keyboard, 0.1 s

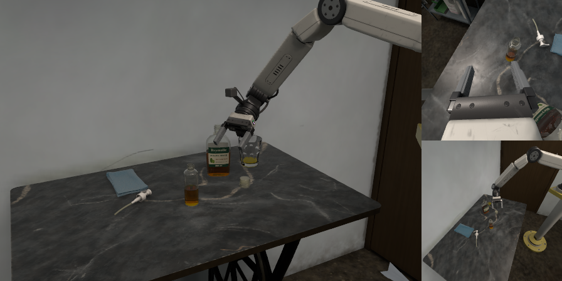R 46 361 997, -47 55 -69, -82 0 57, 68. Camera 527, 0 33 94, 100 1 0

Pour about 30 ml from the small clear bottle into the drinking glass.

> a9 f14 w1 k2 e5 j2
